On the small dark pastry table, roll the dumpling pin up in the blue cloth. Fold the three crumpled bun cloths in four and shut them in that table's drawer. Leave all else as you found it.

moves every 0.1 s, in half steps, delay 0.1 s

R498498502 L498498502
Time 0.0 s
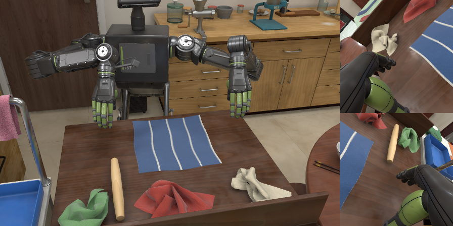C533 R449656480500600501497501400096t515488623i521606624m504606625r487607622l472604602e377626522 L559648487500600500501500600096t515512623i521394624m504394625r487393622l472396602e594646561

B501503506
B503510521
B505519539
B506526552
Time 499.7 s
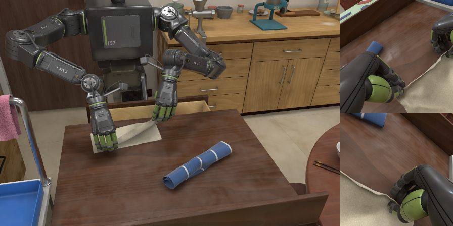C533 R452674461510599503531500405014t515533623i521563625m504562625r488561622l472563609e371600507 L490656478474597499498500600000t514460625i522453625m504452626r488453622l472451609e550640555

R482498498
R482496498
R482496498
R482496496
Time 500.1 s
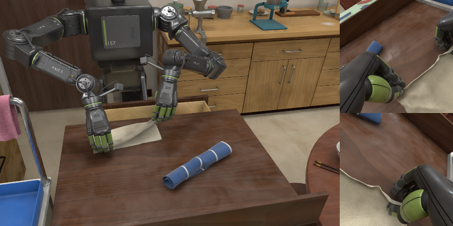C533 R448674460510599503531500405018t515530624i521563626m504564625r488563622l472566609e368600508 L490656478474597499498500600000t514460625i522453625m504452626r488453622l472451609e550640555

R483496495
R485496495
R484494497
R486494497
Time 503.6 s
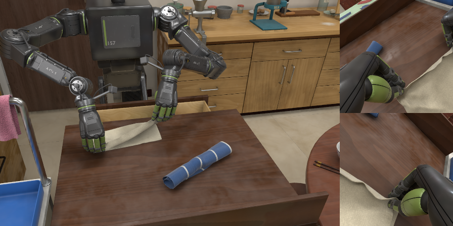C533 R442674457505600502536500407000t515538626i521551626m504549626r487547622l472550609e365600509 L490656478474597499498500600000t514460625i522453625m504452626r488453622l472451609e550640555

R500498500t501514495i499491497m501495498
hold
hold
Ri499492497
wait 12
R500492502e504490499
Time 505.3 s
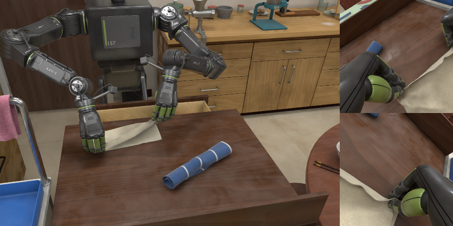C533 R442674457505600502536500407000t515538625i522550625m504548626r487547622l472549609e365600509 L490656478474597499498500600000t514460625i522453625m504452626r488453622l472451609e550640555

R500486502 L499496504500498498500
R499478504500502498500 L499494504
R497474504 L499492506500498498500
R495468503501502496500 L501490506500496498500
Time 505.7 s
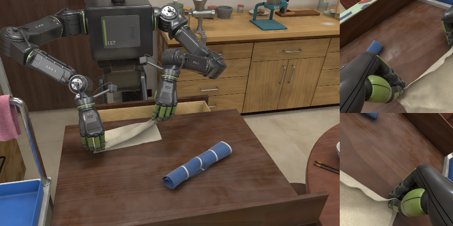C533 R442672457505600502536500407000t515538625i522550625m504548626r487547622l472549609e365598509 L490655478475597499497500600000t514460625i522453625m504452626r488453622l472451609e550640555

R497466504501502496500 L501490506
R497466504501502496500 L498490508500496498500
R497468504501502496500 L498490508500496498500
R495468505501502496500 L498490508500496500500
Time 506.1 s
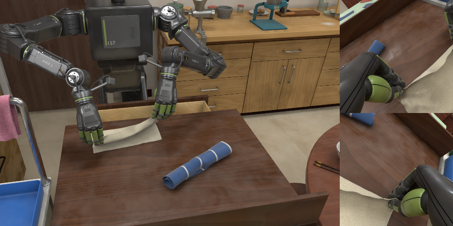C533 R442666457508600503534500406000t515538625i522550625m504548626r487547622l472549609e363595510 L491654479476597499494500600000t514460625i522453625m504452626r488453622l472451609e550639554

R494468509502502498500 L500490510
R495470513504502499500 L500490512502498498500
R495468515503502496500 L500490512
R492470519e486482509 L497490514500498498500
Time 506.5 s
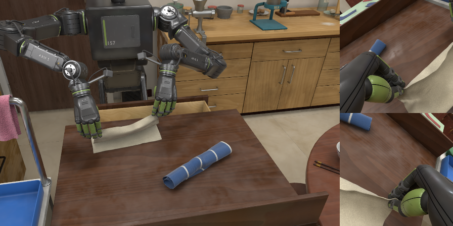C533 R441659459510599504533501406000t515538625i522550625m504548626r487547622l472549609e360593512 L490652481477597499492499600000t514460625i522453625m504452626r488453622l472451609e550638554

R490472520502500498500 L497490514
R491472523504500499500 L497490516502498500500
R491474525504502499500 L497490516502498500500
R491478525502502498500 L497490516500498498500
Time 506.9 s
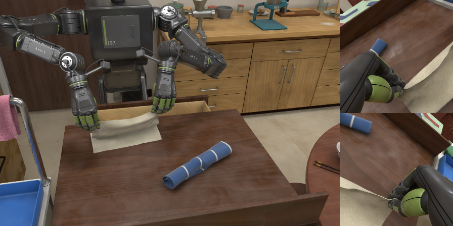C533 R439653463512599506532502405000t515538625i522550625m504548626r487547622l472549609e357589514 L490651484477597499490498600000t514460625i522453625m504452626r488453622l472451609e551638554

R491482525502500498500 L496490518500498498500
R491482525504500499500 L496488520502498500500
R491482525 L495488524504498501500
R490484529502500500500 L493488525504498501500
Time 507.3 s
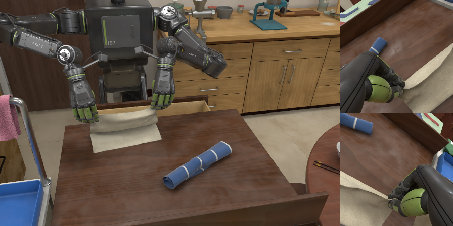C533 R437650468513599508531504405000t515538625i522550625m504548626r487547622l472549609e353588516 L489649487478598500489498599000t514460625i522453625m504452626r488453622l472451609e551637554

R490486531504500501500 L491488527
R490488531 L490488529502498500500
R490488531504500499500 L490490531504498501500
R489490533e485490513 L487490532504498501500
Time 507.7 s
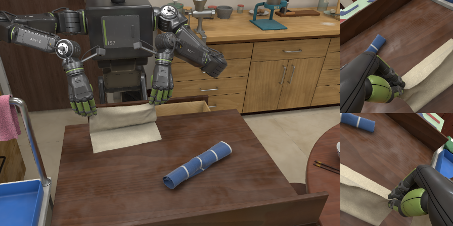C533 R435647474513599510531506405000t515538625i522550625m504548626r487547622l472549609e350587519 L487647493478597502487496599000t514460625i522453625m504452626r488453622l472451609e551637553

R489492533502500500500 L489492533
R491494533504500501500 L490494531504498501500
R492496531504500501500 L492496531
R490498531504500501500 L490498531504500501500e502494498
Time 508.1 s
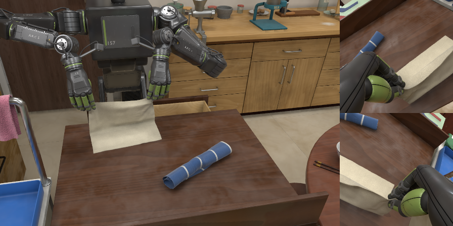C533 R433645480513598513531508405000t515538625i522550625m504548626r487547622l472549609e346585522 L485645499477597503486493599000t514460625i522453625m504452626r488453622l472451609e550637553

R489500533504500501500 L489500533504500499500e511482498
R489502535504500501500 L491502533506500499500e514480501
R491504533504500503500 L491504533506500501500e510488502
R492508529505500503500 L492506529e507494504
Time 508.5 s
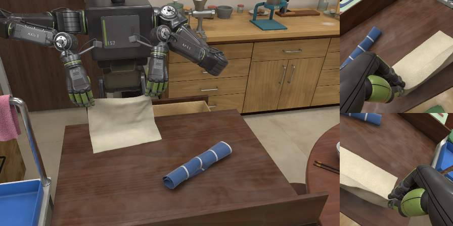C533 R431646487513598515531511406000t515538625i522550625m504548626r487547622l472549609e343586524 L483646506477597507486490598000t514460625i522453625m504452626r488453622l472451609e552635553

R493510525 L493510525504500501500e507494504
R494516521504500501500 L492516521504500501500e509490504
R494524519504500501500 L495522517504500501500
R495526513 L497524514
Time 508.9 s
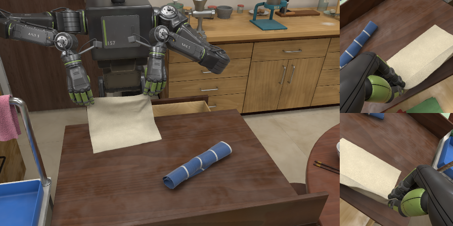C533 R429648492512598518531514406000t515538625i522550625m504548626r487547622l472549609e342587525 L481648511476597509485487598000t514460625i522453625m504452626r488453622l472451609e554633554

R498522508 L498524508
R499518504 L499520504
R500512502 L502514502
R500506500
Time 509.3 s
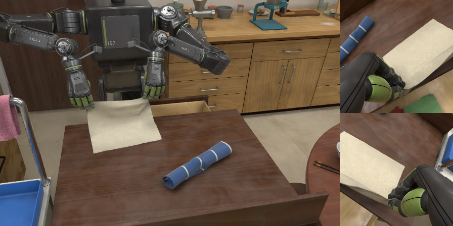C533 R428654494511597519531515406000t515538625i522550625m504548626r487547622l472549609e341589525 L481654513476597510486486598000t514460625i522453625m504452626r488453622l472451609e554635556

L500500502
hold
hold
hold
R502494498 L502496498
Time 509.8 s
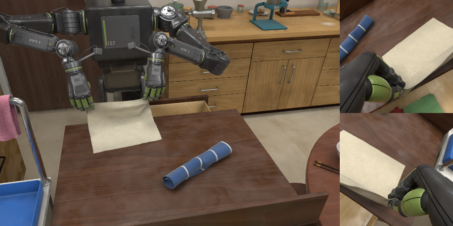C533 R428655494511597520531515406000t515538625i522550625m504548626r487547622l472549609e341590525 L481655513476597510485486598000t514460625i522453625m504452626r488453622l472451609e554636556

R504492493 L505492493
R505490487 L507488487
R505490483 L507486483
R506488479498500500500 L508488479500502498500
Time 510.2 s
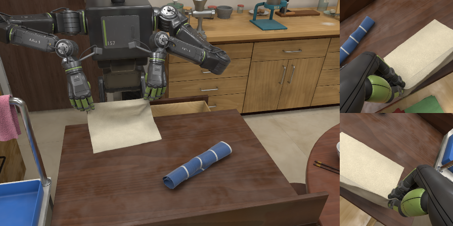C533 R429654491511597520531515406000t515538625i522550625m504548626r487547622l472549609e342589524 L481653511476597510486486598000t514460625i522453625m504452626r488453622l472451609e555635556

R507488475 L511488478
R507490473e514492491 L511490476
R509494473e516490489 L511494474502498498500
R511494474502500500500 L510494471
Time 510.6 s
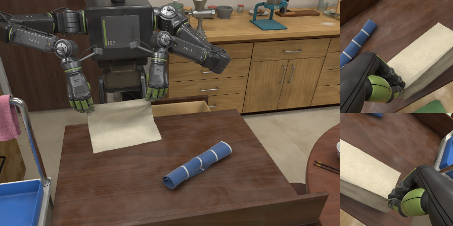C533 R430652486512597519531515406000t515538625i522550625m504548626r487547622l472549609e344588523 L484651505477597511486485598000t514460625i522452625m504452626r488453622l472451609e554633555

R509494473502500502500 L510496471502498498500
R509496473502500502500 L511496474
R511496474 L509496473502498500500
R511496474502500502500 L509496473502498500500
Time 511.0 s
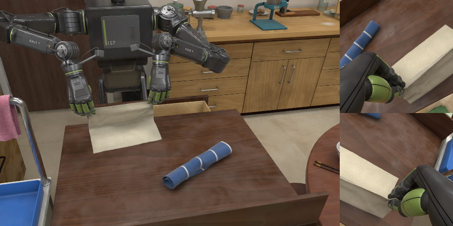C533 R432651479510597521531517406000t515538625i522550625m504548626r487547622l472549609e348587520 L486651499478597513485483597000t514460625i522452625m504452626r488453622l472451609e553632553

R509498473 L509498473502498498500
R509502473502500502500 L509502473502498498500
R509506475502500500500 L509506475502498498500
R509510475504500501500 L509510475502498498500
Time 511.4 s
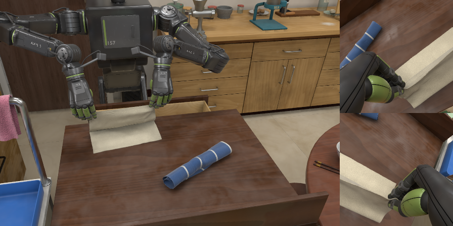C533 R435652473509597522531519407000t515538625i522550625m504548626r487547622l472549609e353587517 L488651493478596515483481597000t514460625i522452625m504452626r488453622l472451609e552631551

R509512475 L509514475502498500500
R511514476502500502500 L509516477504498501500
R509516477502500502500 L509518477504498499500
R508516479502500502500 L508518479502498498500
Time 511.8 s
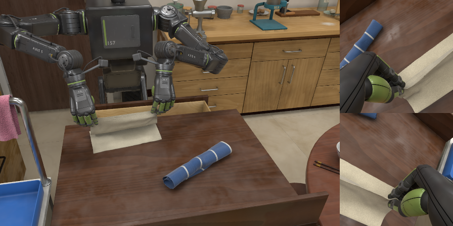C533 R437655468508597525530521407000t515538625i522550625m504548626r487547622l472549609e357589514 L489654487478596518482478596000t514460625i522452625m504452626r488453622l472451609e550631549

R508516481502500502500e525502489 L508518481502498498500
R507518483504500503500 L507518483504498499500
R505520483504500501500 L505520483
R505522483504500501500 L505522483502498500500
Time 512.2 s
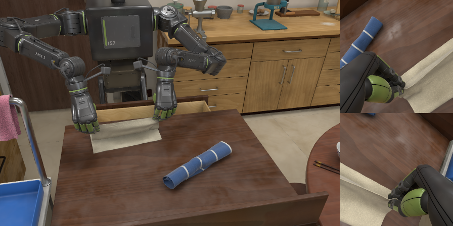C533 R438659463506596527530524408000t515538625i522550625m504548626r487547622l472549609e362590511 L491659483479596520481476595000t514460625i522452625m504452626r488453622l472451609e548632548

R505522483502500502500 L505524485504498501500
R507524487502500502500 L507524487504498499500
R504526489504500503500 L504524489504498499500
R504526491 L504526489504498499500
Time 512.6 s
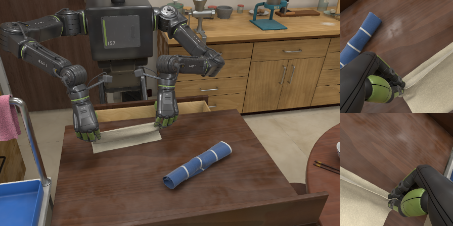C533 R439665460505595529530527408000t515538625i522550625m504548626r487547622l472549609e366594509 L492664479478595523479473594000t514460625i522452625m504452626r488453622l472451609e547633547

R504524491504500503500 L504526491504498499500
R504522493 L503524495502498498500
R503522495502498502500 L501520496502498498500e495500497
R501516496502498502500 L501516496502498498500
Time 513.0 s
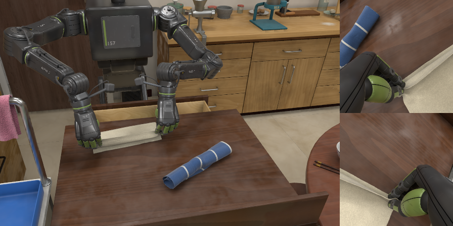C533 R440671458503595532530529409000t515538625i522550625m504548626r487547622l472549609e370597508 L493670477479594525478470593000t514460625i522452625m504452626r488453622l472451609e545635547

R500512500 L500510498502498500500
L502506500
R500500502
hold
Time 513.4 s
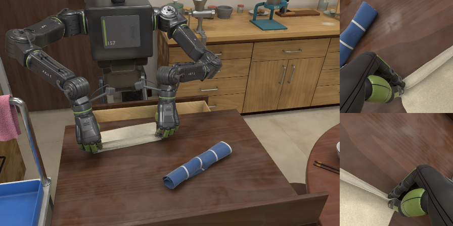C533 R440673457502595533530530410000t515538625i522550625m504548626r487547622l472549609e372599507 L493673476479594527477469592000t514460625i522452625m504452626r488453622l472451609e544635546

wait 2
R500492502 L499492504
R499484504498502498500 L499484506498502502500
R496476507 L498476508494504501500
R496472509496502497500 L498472510494504501500
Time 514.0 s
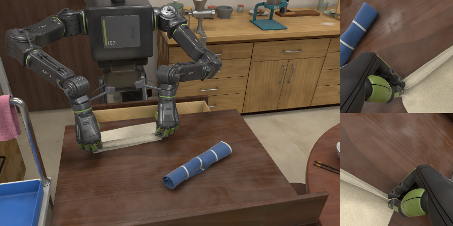C533 R440672457503595532530530409000t515538625i522550625m504548626r487547622l472549609e371598507 L493671477478594526478469592000t514460625i522452625m504452626r488453622l472451609e544635547

R496468511495500495500 L498468512493504503500
R495466513495500495500e480482508 L498466512493504505500
R495466515495500495500e480476510 L495466513493504503500
R495468517495502497500e480482510 L495468517494504501500
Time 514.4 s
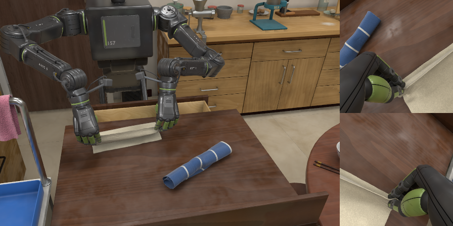C533 R439666459506595529530526408000t515538625i522550625m504548626r487547622l472549609e367595509 L492665479477595522481474595000t514460625i522452625m504451626r488453622l472451609e547634548

R492470519496500497500e480486510 L494470519494502499500
R492468521496500497500 L494470521494500499500
R491470523496500499500 L493470523496500499500
R493472525496500499500 L493472525496500499500
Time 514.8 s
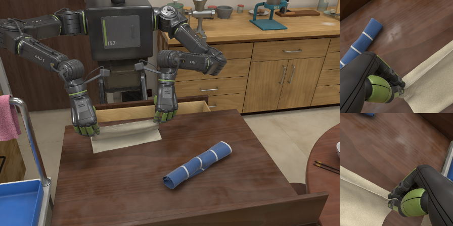C533 R438660463508596526530522407000t515538625i522550625m504548626r487547622l472549609e362591511 L491659482478596518482478596000t514460625i522453625m504451626r488453622l472451609e549632549

R493474527496500499500 L493472527496500499500
R491474527496500499500 L490474529496500499500
R491474527496500499500 L490476529496500499500
R492476529496500499500 L491476527496500499500
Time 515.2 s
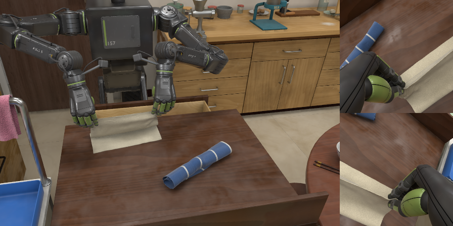C533 R436654468509597523530519407000t515538625i522550625m504548626r487547622l472549609e357588514 L489653487478597515482481597000t514460625i522453625m504451626r488453622l472451609e551631550

R492476529496500499500 L493476527496500499500
R490476531496500497500 L492476531
R490476531496500497500 L490476531496502501500
R490480531496500499500 L490478531
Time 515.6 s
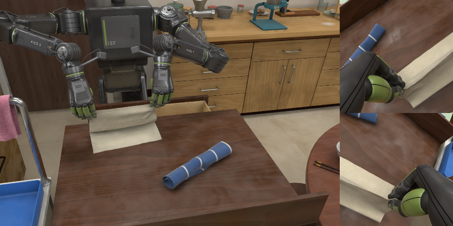C533 R434649473510598520531516406000t515538625i522550625m504548626r487547622l472549609e352586518 L488649493479597512482484597000t514460625i522453625m504451626r488453622l472451609e552630550

R491484533 L489484533496500499500e504490501
R491488533498500500500 L489490533
R489494533 L489496535
R489500536 L489500536
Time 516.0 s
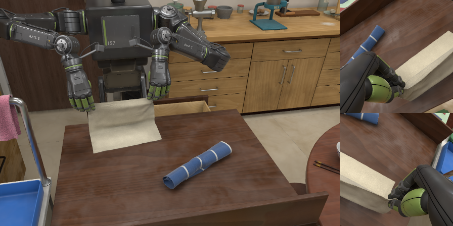C533 R432646480511598517530513406000t515538625i522550625m504548626r487547622l472549609e348585521 L485646499479597509482487598000t514460625i522453625m504452626r488453622l472451609e553629551

R489504536e485496513 L489504536502500500500
R489508535502498500500 L489506535
R492510529 L492510529502500500500
R493514523502500500500 L493514523
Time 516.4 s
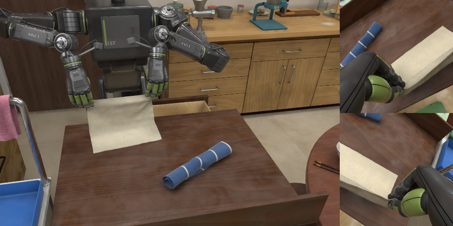C533 R430647487511598518531514406000t515538625i522550625m504548626r487547622l472549609e344585524 L483647507479597509482487597000t514460625i522453625m504452626r488453622l472451609e553631551

R495520517 L495520517
R497524514 L495524513
R498520508 L498522508
R499516506 L499516506
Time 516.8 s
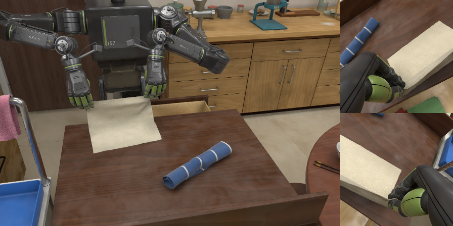C533 R429652491511598518531514406000t515538625i522550625m504548626r487547622l472549609e343587524 L482651510479597510482486597000t514460625i522453625m504452626r488453622l472451609e553633553

L501508504
hold
hold
hold
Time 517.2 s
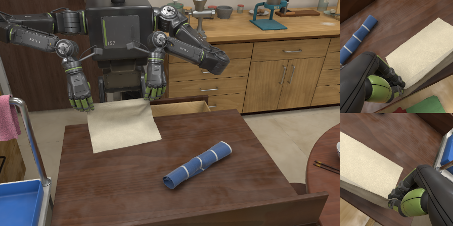C533 R429654491511598519531515406000t515538625i522550625m504548626r487547622l472549609e342588524 L482654511479597510482486597000t514460625i522453625m504452626r488453622l472451609e553635554

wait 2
R503498496 L503498496
R504498493 L504496491
R505498487 L505496487
R507498483 L507496483
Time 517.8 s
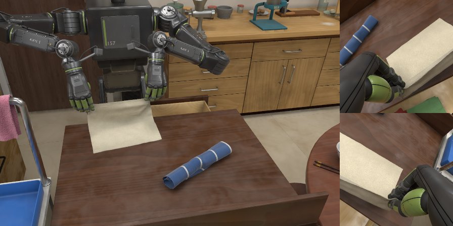C533 R429654490511598519531515406000t515538625i522550625m504548626r487547622l472549609e343588524 L482653509479597510482486597000t514460625i522453625m504452626r488453622l472451609e553634554

R508498481498500500500 L508498479
R508498479 L511498478
R509498477 L509498477500500500500
R508500479 L508498479
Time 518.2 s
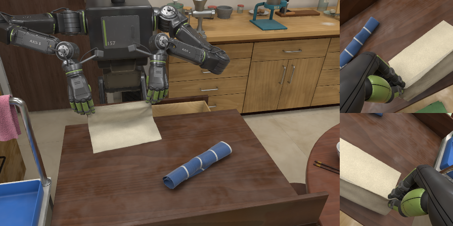C533 R431654485511598518531514406000t515538625i522550625m504548626r487547622l472549609e345589522 L484653504479597510482486597000t514460625i522453625m504451626r488453622l472451609e553634554

R508502479502500502500 L508502479502500500500
R508506479e519494487 L508506479
R508510479502500500500 L508510479502500500500
R508512479502500500500 L508514481502498498500
